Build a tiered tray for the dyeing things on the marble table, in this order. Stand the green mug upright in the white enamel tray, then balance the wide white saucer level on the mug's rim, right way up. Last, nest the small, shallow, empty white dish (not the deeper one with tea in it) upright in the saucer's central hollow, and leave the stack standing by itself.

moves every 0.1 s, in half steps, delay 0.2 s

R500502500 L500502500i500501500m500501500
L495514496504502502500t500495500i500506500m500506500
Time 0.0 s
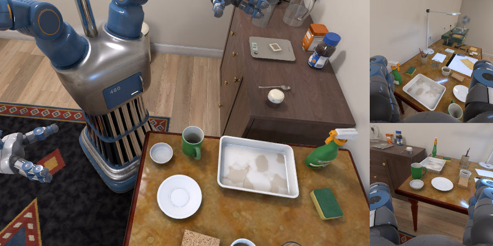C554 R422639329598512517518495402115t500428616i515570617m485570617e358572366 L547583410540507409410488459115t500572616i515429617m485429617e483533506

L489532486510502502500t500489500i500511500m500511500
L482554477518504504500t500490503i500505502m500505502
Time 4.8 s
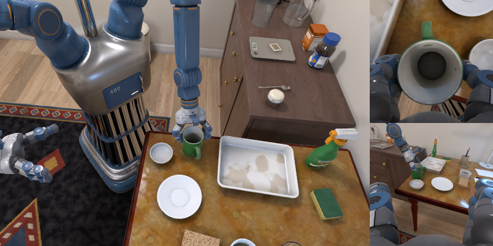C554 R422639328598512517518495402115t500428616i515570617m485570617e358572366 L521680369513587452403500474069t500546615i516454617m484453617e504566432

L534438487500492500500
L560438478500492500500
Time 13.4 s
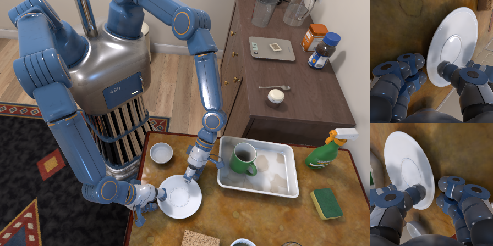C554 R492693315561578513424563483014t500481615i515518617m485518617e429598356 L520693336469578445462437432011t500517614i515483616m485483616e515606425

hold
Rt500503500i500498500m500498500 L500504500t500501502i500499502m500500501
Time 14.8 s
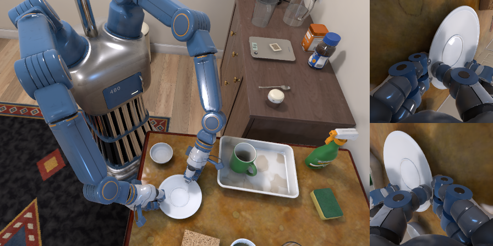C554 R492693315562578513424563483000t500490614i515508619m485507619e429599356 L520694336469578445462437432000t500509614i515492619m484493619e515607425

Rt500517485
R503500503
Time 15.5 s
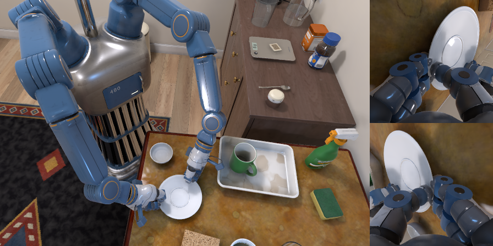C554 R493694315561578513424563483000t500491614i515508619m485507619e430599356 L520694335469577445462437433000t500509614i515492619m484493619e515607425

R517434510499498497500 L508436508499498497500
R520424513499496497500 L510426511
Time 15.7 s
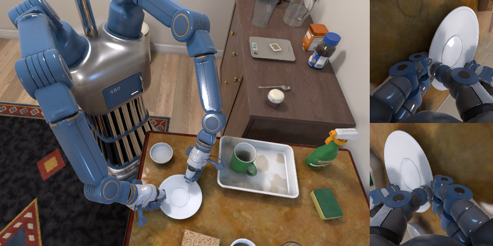C554 R493691315561578513424563483000t500491614i515508619m485507619e430595357 L521691335469577445462437432000t500509614i515492619m484493619e516603425

R529424517498496499500 L520424515499498497500e510436526
R541432525498496499500 L532430523
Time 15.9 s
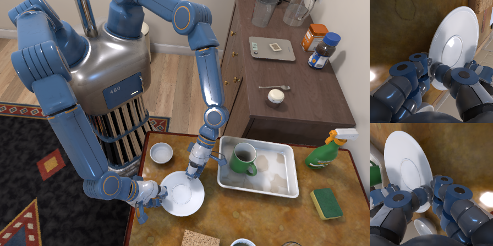C554 R495683316562577513425564483000t500491614i515508619m485507619e430589358 L522683337470577444462437432000t500509614i515492619m484493619e516596428

R555444533499496497500 L545444531498498499500
R564458537499496497500 L555460535498498499500
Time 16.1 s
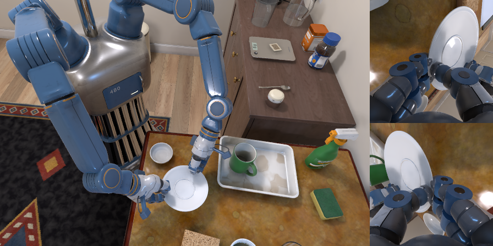C554 R498675318562577513425564481000t500491614i515508619m485507619e431584361 L525675339472577443462437432000t500509614i515492619m484493619e518590431

R572474540498496499500 L562476538499498497500
R575484544498496499500 L565486542499498497500
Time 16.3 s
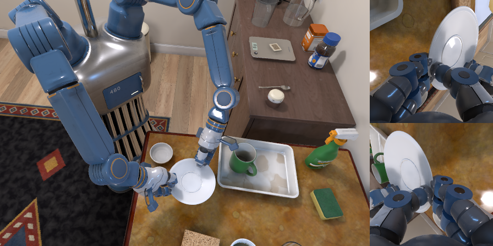C554 R504669321563577514426564480000t500491614i515508619m485507619e434581364 L531670343472577442463436432000t500509614i515492619m484493619e521587435

R576490546497496497500t500516486i499479485 L567492542498498499500
R576492545 L568492543498498499500
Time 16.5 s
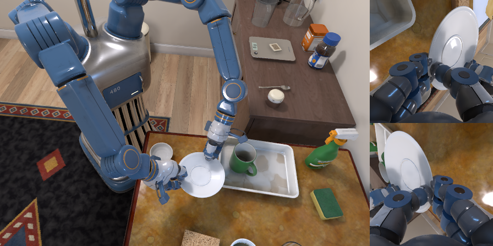C554 R512667325563577515426564479000t500491614i515508619m485507619e438581367 L538667347474577442463436432000t500509614i515492619m484493619e523586439

R576492545498496499500 L568492543499498497500
R576492546498496499500 L567494542499498497500
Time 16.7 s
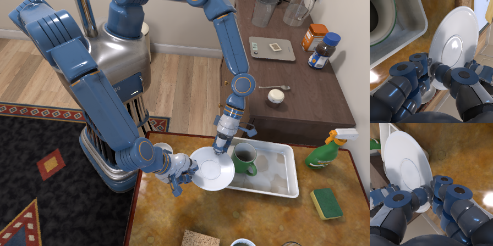C554 R518666329563576515427565478000t500491614i515508619m485507619e440582368 L544667351474577441464436432000t500509614i515492619m484493619e525587441

R576492546497498497500 L567494542499498497500
R575494544497498497500 L567496541499498497500
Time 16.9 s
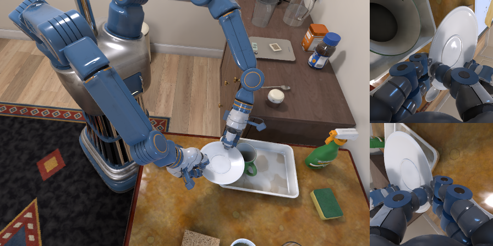C554 R528665334563576515427565476000t500491614i515508619m485507619e447584372 L554665357476576440464436432000t500509614i515492619m484493619e529588445

R569498541499496497500 L562500538499498497500
R560504537 L553506534t500483486i500521486m501519487
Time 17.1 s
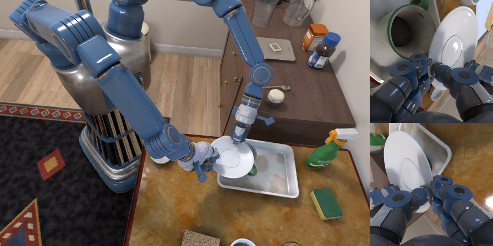C554 R534665338564576515428565475000t500491614i515508619m485507619e449585374 L560665360477576440464436432000t500509614i515492619m484493619e530589447

R545512526498498499500 L536514522
R528518517 L520520513498498499500
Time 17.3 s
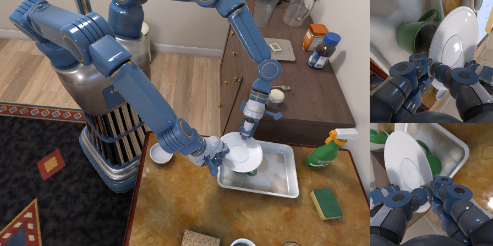C554 R543665343564575516429566474000t500491614i515508619m485507619e455591378 L569665366478576439465435432000t500509614i515492619m484493619e532592450

R515512511 L507514505
L500504500501500498500
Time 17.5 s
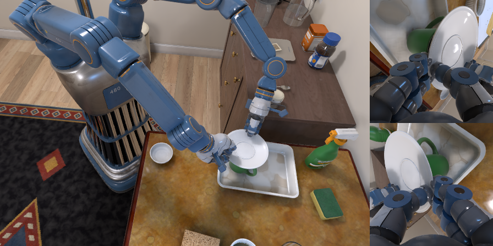C554 R547667345564576516429565474000t500491614i515508619m485507619e457594379 L572667368478576439465435432000t500509614i515492620m485494619e533595450

L496500498
hold
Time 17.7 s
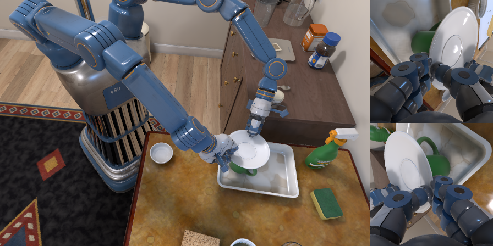C554 R548668345564575516429565474000t500491614i515508619m485507619e458595379 L573668368479576438465435432000t500509614i515492620m485494619e533595450

hold
R503504503 L496506498
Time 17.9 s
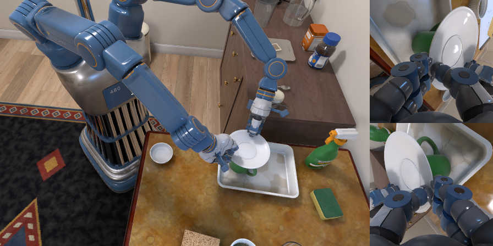C554 R548668346564575516429565474000t500491614i515508619m485507619e458595379 L573668368479576439465435432000t500509614i515492620m485494619e533595450

R503508503t500516487i500478484 L497510497501500503500
R503510503 L497514497
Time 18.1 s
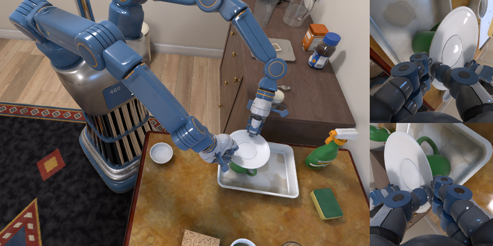C554 R548668346564575516429566474000t500491614i515508619m485507619e458595379 L573668369479576439465435432000t500509614i515492620m485494619e533595450

R503510503499500502500t500512491i500483489m501486491 L497512497t500487490i500516490m501515491
Rt500504497i500494497m500495497 L496506498t500495497i500506497m500505497
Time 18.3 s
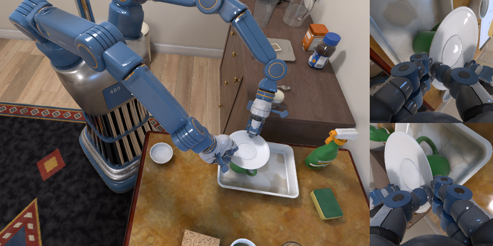C554 R548669345564575516429566474000t500491614i515508619m485507619e458595379 L574669368478576439466435432000t500509614i515492619m485494619e533597450

R501500503t500499500i500501499m500501499 L497502501t500501500i500500499m500500499
R500500500t500499500i500504498m500503497 L499502502t500501500i500496499m500498497
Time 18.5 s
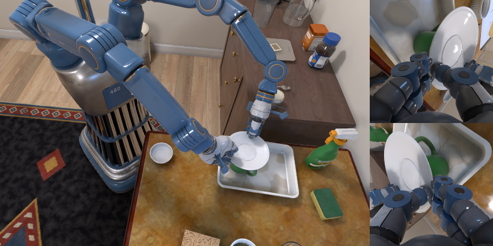C554 R549670345563576515429565474000t500491614i515508620m485507619e458597379 L574670368478576439466435432000t500510614i515492620m485493619e534598450

R498502499t500498500i500503497m500505499 Lt500501499i500497497m500496498
Rt500497500i500504497m500503497 Lt500502499i500495498m500495498
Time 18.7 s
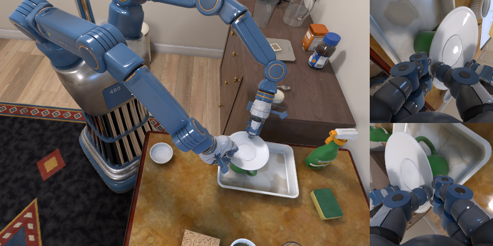C554 R549670345563576515429565473000t500490614i515509620m485508619e458596379 L574670369478576439466435432000t500511615i515491620m484493619e534598450

R498500499t500494500i500506498m500508500 Lt500506500i500492499m500490499
Rt500492501i500507499m500506499 Lt500508501i500492499m501488500
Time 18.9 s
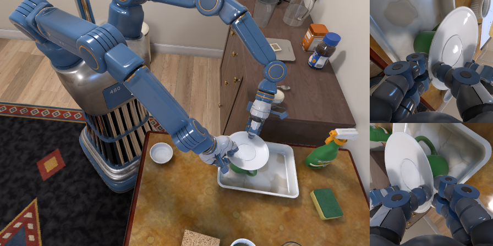C554 R548670345563576516429565473000t500489614i515512618m485511617e458597379 L574670368478576439466435432000t500512614i515489618m484491618e534598450

Ri500505500m500505500 Li500495499m501493499
Rt500496502 Lt500504501i500498500m500497500
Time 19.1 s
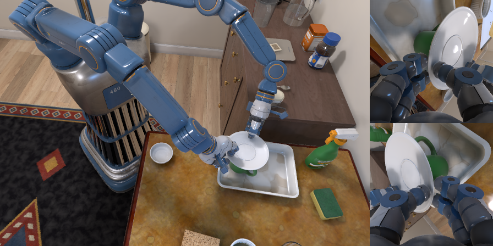C554 R548670345563576515429565473007t500485614i515514616m484514617e458596379 L574670369478576439466435432007t500515614i515485617m484486617e534598450

Ri500501501m500502501
R497500501t500496501i500504501m500505501 L501500503500502500500t500504501i500496501m500496501
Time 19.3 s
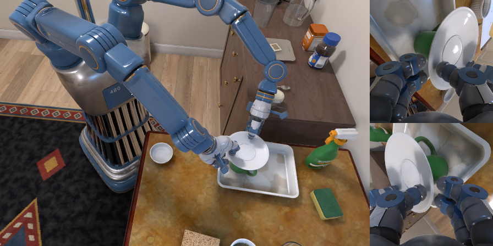C554 R548670345563576515429565473012t500482615i515517617m484516617e458596379 L574670369478576439466435432013t500519615i515483617m485483617e534598450

R487492499t500491501i500510501m500511501 L503494512502504496500t500509500i500491500m500491500
R475484493t500485500i500515500m500515500 L504486521501508492500t500515500i500485500m500485500
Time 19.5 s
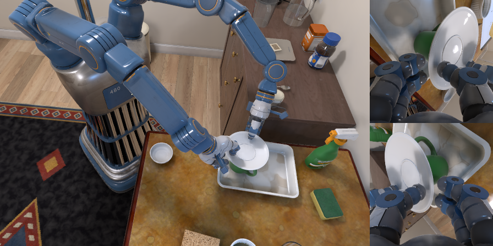C554 R548670345563576515429565473013t500481616i515517617m484516617e458596379 L574670369478576439466435432014t500519615i515483617m485483617e534598450

R460476487t500482500i500518500m500519500 L493480530500512489500t500518500i500481500m500482500
R450474480t500480500i500520500m500521500 L477480533501516487500t500520500i500479500m500479500
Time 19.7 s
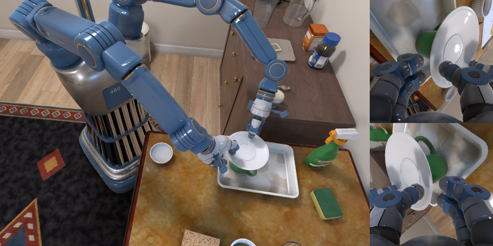C554 R547668345563576515429565473022t500477616i515521617m484521617e457595379 L574669370478577440463437432022t500523616i515479617m485479617e534597450

R442474472t500480500i500521500m500521500 L456490520502518486500t500520500i500479500m500479500
R438476468t500480500i500521500m500521500e467458485 L442502503503518484500t500520500i500479500m500478500
